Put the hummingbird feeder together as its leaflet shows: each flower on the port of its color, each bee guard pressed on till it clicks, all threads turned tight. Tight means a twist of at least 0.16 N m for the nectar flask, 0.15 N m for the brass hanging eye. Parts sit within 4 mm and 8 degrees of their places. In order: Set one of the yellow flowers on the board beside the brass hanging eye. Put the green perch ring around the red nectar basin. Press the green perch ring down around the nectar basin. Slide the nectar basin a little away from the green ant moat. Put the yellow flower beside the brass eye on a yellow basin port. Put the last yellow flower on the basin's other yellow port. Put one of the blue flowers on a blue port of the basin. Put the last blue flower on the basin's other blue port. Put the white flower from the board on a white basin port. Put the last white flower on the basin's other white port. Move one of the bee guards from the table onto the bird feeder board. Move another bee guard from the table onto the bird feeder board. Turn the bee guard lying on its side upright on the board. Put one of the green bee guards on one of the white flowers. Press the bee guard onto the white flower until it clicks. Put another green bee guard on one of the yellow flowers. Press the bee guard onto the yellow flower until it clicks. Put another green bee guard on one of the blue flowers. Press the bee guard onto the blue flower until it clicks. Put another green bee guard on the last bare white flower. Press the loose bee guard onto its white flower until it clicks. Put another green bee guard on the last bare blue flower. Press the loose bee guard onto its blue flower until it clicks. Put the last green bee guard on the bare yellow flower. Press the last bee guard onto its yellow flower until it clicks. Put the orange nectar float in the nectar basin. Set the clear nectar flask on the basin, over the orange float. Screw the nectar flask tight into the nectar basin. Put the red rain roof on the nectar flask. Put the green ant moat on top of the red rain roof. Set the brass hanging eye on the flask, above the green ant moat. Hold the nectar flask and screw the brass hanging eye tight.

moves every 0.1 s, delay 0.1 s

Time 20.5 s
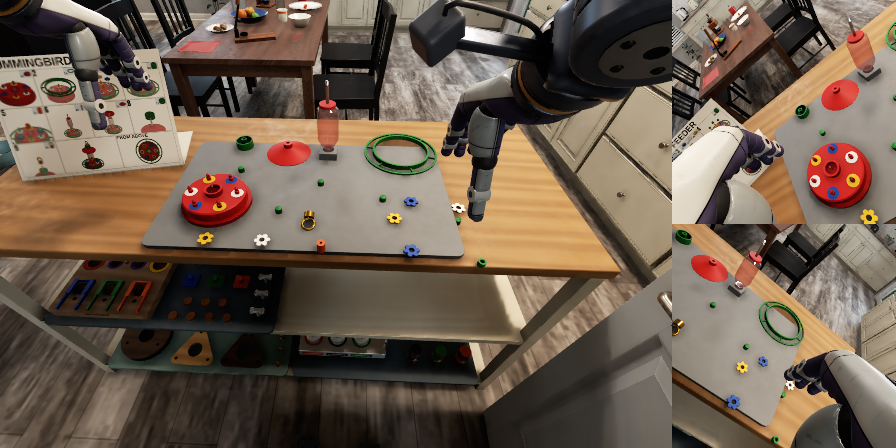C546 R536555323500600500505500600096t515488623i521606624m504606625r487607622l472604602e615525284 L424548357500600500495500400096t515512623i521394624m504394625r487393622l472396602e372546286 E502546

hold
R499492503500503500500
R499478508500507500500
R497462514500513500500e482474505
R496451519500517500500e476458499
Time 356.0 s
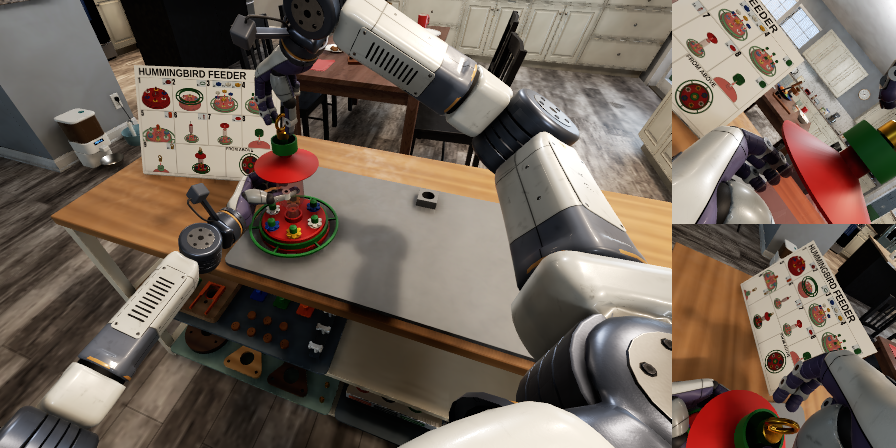C543 R474564385500600500434500575040t515519624i524574625m506574625r490540566l478539559e562551346 L473597386591500542542500409052t515489624i521423626m505422625r488422622l472425609e416602265 E467544

Rt500505500i500495500
Rt500504500i500495500m500495500
Rt500504500i500495500 Lt497476496m499506499l501501500
Rt500504500i500495500m500495500
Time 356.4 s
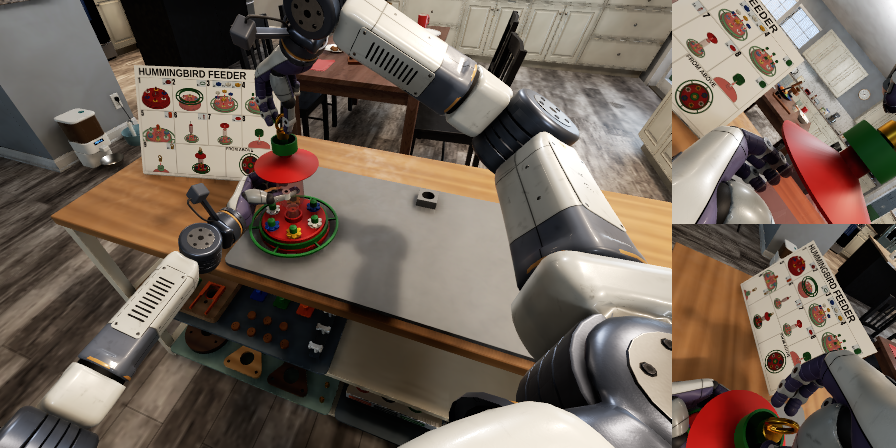C543 R474564385500600500434500575029t515525624i524569625m506569625r490540566l478539559e562551346 L473597386591500542542500409052t515489624i521423626m505422625r488422622l472425609e416602265 E467544

Rt500504500i500495500m500495500
Rt500505500i500495500m500495500
Ri500495500m500495500
Rt499504500i500495500m500495500
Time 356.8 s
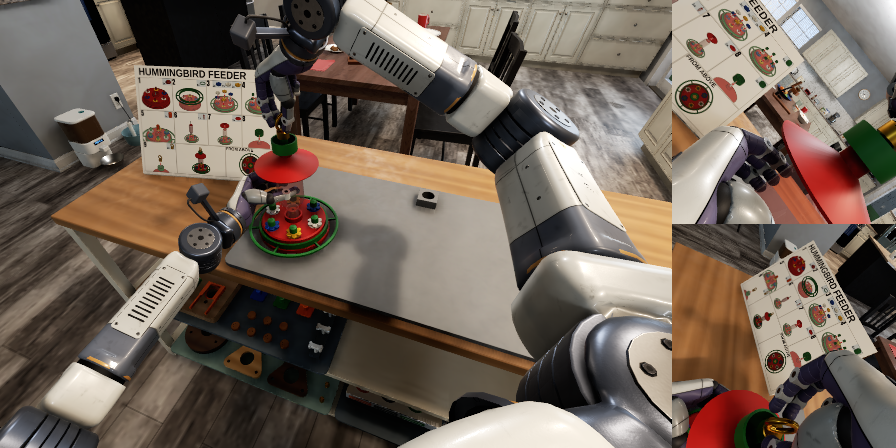C543 R474564385500600500434500575016t516531625i524561625m506562625r490540566l478539559e562551346 L473597386591500542542500409052t515489624i521422626m504422625r488422622l473425609e416602265 E467544

Rt499505500i500495500m500495500
Rt500505500i500495500m500495500
Rt500505500i500495500m500495500
Rt500505500i500494500m501500500
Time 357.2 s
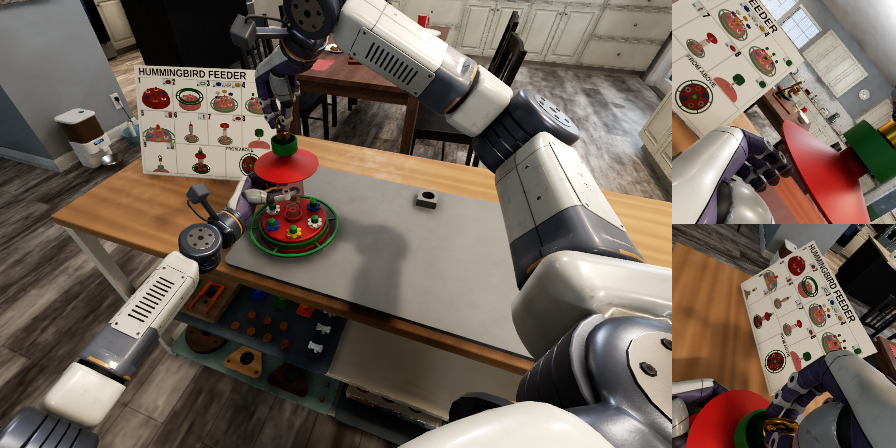C543 R474564385500600500434500575006t515535625i524556626m506557625r490540566l478539559e562551346 L473597386591500542542500409052t515489624i521422626m504422625r488422622l473425609e416603265 E467544

Rt500505500m500501500
Rt500505500
Rt501509496i498494497m499493497
Rt503522490i496488494m499487494r500500498l501501498
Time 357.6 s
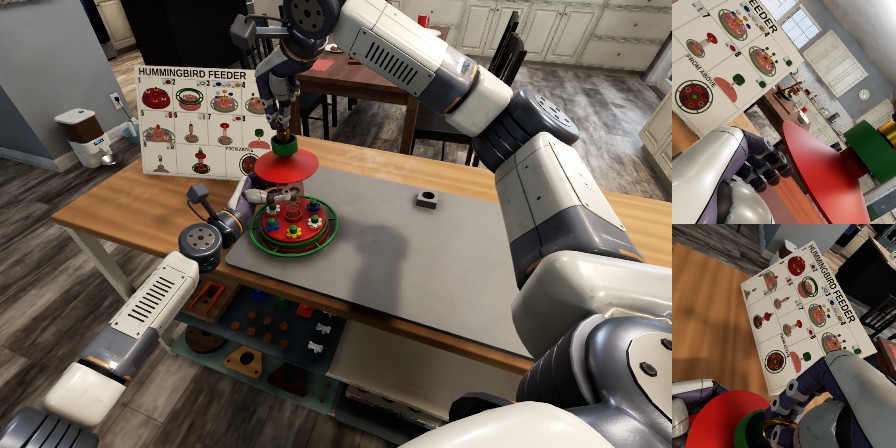C543 R474564385500600500434500575000t515540625i525553626m506557626r490540566l478539559e562551346 L473597386591500542542500409052t515489624i521422626m504422625r488422622l473425609e416603265 E467544

Rt506532482i494482490m499482490r500500497
Ri495482491m499483491l501501497
R500500500500504500500r500500497
R500499501499514500500r500500497l500500498
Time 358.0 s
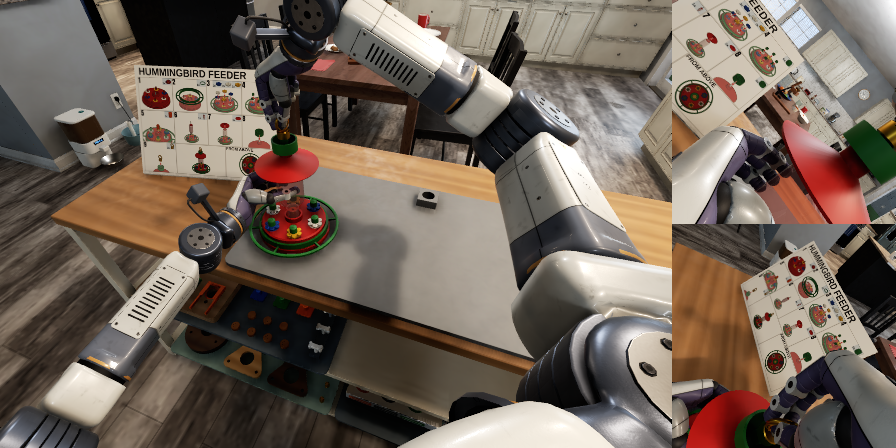C543 R474564385500600501434499575000t513545622i525551625m504554624r490540563l479540557e562551346 L473597386591500542542500409052t515489624i521422626m504422625r488422622l473425609e416602265 E467544

R500499501499524500500t507527486i494481491m500485492l500500498
R500499501499529499500t506519491i495485493m501489494r500500497l500500498 Ll499501500
R500499501500531499500t506518492m500490495l500501498
R499500501499531499500t505520490m497488494r500501497l500501498e479490503
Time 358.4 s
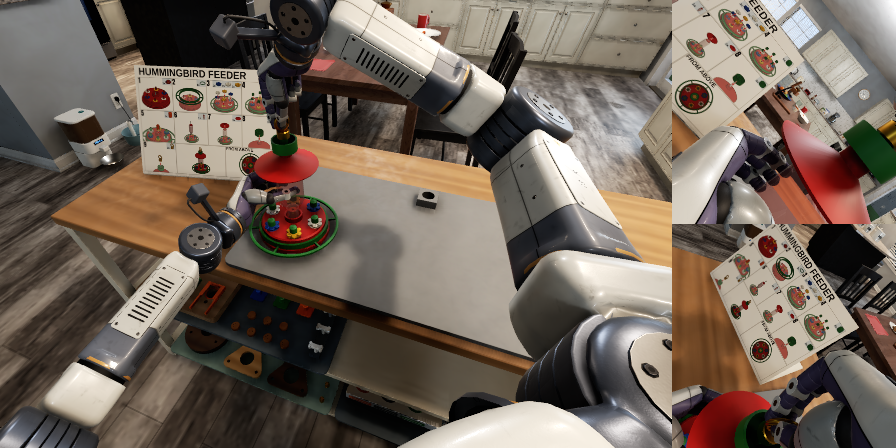C543 R474564385499600500456499590000t514545623i522551625m508553625r490540560l479540554e559550347 L473597386591500542542500409052t515489624i521422626m504422625r488422622l473425609e416602265 E467544

R499500501499531499500t505525487m497487493l500501498
R500500501499530499500t506526486i501485493r500501498l500501498
R500500500499530499500t507529484i501484492m500485491r500501499e477487501
R501500500499530500500t508529484i499482491e481477499
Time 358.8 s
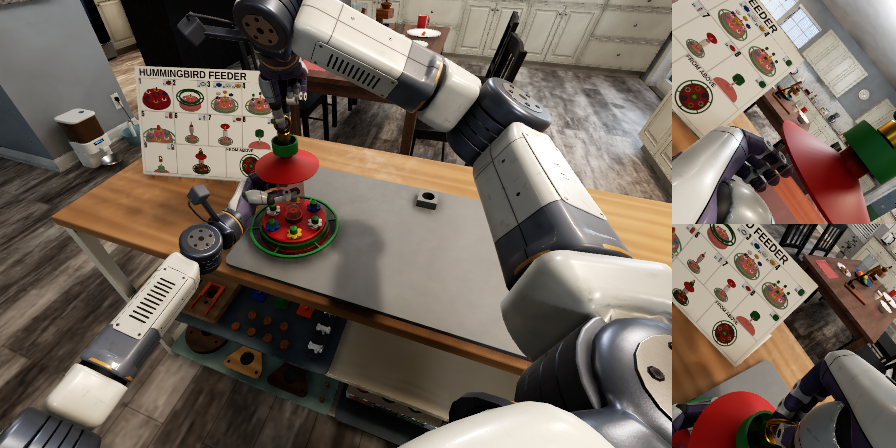C543 R473564386500600501500499600000t511544622i522551625m502553624r490541557l478541552e549547348 L473598386591500542542500409052t515489624i521423626m504422625r488422622l472425609e417603265 E467544

R501499500499531500500m502484491r500501499e480474498
R501499500499531500500r499501499e477475497
R500499501499531499500e476474495
R500500501499530500500e478471493
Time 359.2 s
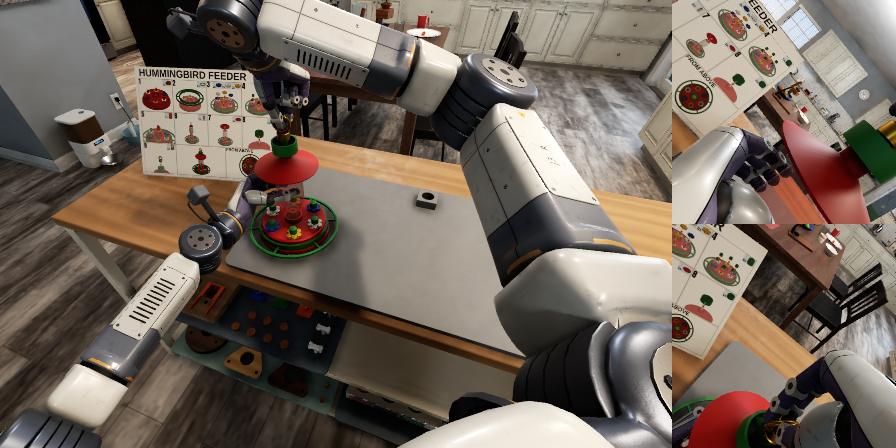C543 R473565386499600501535499594000t511545622i525549625m506554625r490542556l478542551e544540347 L473598386591500542542500409052t515489624i521423626m504422625r488422622l472425609e417603265 E467544

R501500500498530500500e477468491
R501500500498531500500e475468489
R501500500498531500500t511529484i494484492m499483491r500501500e473469487
R501500500499531501500e473472486
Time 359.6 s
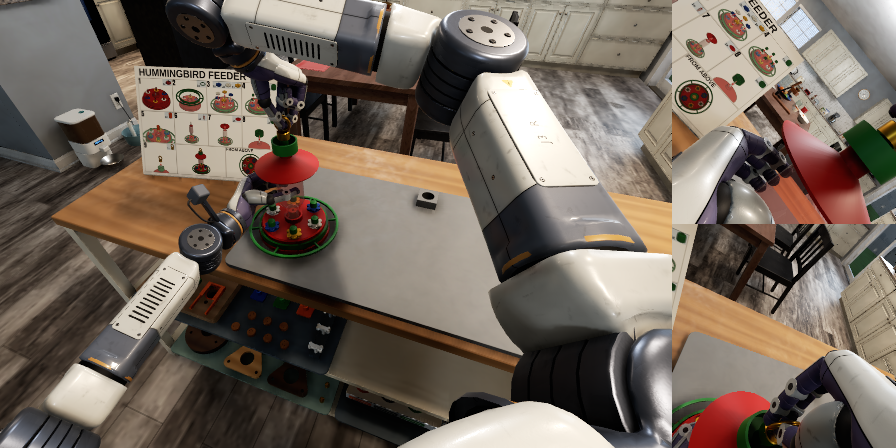C543 R474564386500600501569499573000t510545622i524548624m506555625r490542556l478542551e535528344 L473598386591500542542500409052t515489624i521423626m504422625r488422622l472425609e417603265 E467544

R501500500499528501500e474477486
R501500500498518501500
Rt515530483i496487492
Lt496476496
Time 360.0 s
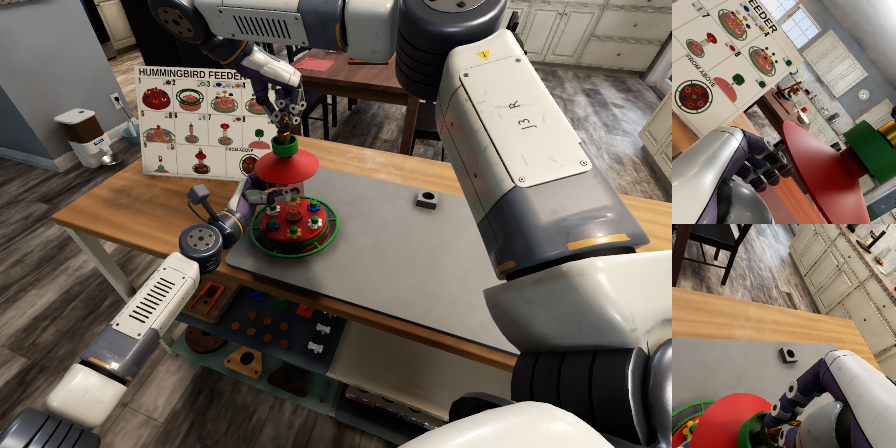C543 R474564387501600502589498545000t507544622i523545623m506556625r490543556l478542551e526519339 L473598386591500542542500409052t515489624i521423626m504422625r488422622l472425609e417603265 E467544

hold
Rt516528485i497489494m498483491
R500500499498497501500t508513496i499495498m499492497e503496499
R500500499498491501500t499499500i500501500m499500500e507490497
